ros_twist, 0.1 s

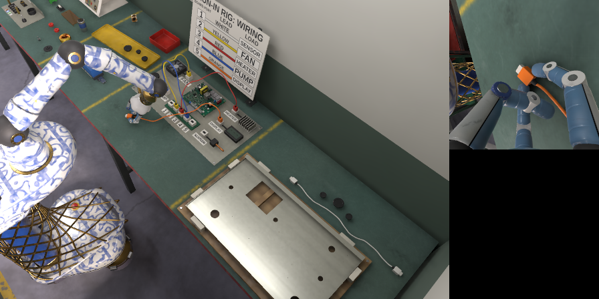R 477 -19 841, -37 50 -78, 48 -62 -62, 31, tips 0 29 103, 18 10 147, -19 10 147. Base. Camera 88 -1070 2118, 37 41 -83, 74 -67 0

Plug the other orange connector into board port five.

twist: {linear: {x: 0.000, y: 0.000, z: 0.000}, angular: {x: 0.00, y: 0.00, z: 0.00}}
gripper: {position: 0.031}
thumb: {thumb_x: 0.000, thumb_y: 0.000, thumb_z: 0.000}
index: {index_x: 0.000, index_y: 0.000, index_z: 0.000}
middle: {middle_x: 0.000, middle_y: 0.000, middle_z: 0.000}
cmd_vel: {linear: {x: 0.000, y: 0.000}, angular: {z: 0.00}}
